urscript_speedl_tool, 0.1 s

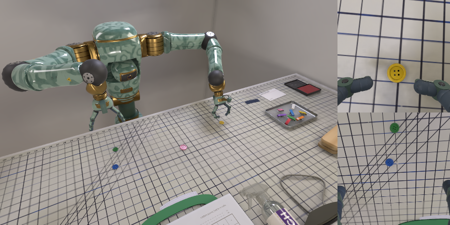R -195 388 458, 0 100 0, 91 0 42, 83, tips 0 -49 96, 0 49 97. L 228 532 663, 20 88 -42, -90 0 -44, 32, tips 0 21 84, 0 -21 85. Camera 560, -1 60 80, 100 2 0

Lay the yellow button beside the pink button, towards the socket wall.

speedl(in_tool([0.000, 0.000, 0.000, 0.00, 0.00, 0.00]), a=5) # right
rq_move(0) # right
set_thumb([0.000, 0.000, 0.000]) # right
set_index([0.000, 0.000, 0.000]) # right
speedl(in_tool([0.000, 0.000, 0.000, 0.00, 0.00, 0.00]), a=5) # left
rq_move(157) # left
set_thumb([0.000, 0.000, 0.000]) # left
set_index([0.000, 0.000, 0.000]) # left
